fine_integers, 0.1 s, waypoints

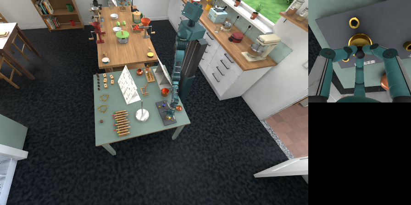R 302 402 68, 2 0 -100, -73 -68 -1, 14, tips 0 -15 151, 13 8 151, -14 8 151. Base. Camera 816 929 1443, -26 -47 -84, -92 39 6
30194,40161,6762,-28724,12562,-296,1379,0,-1472,15098,1312,757,15080,-1361,786,15065,0,0,0

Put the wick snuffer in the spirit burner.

30194,40124,6723,-28728,12565,-304,2041,0,-1870,15076,1631,955,15061,-1680,983,15035,-1,-1,1
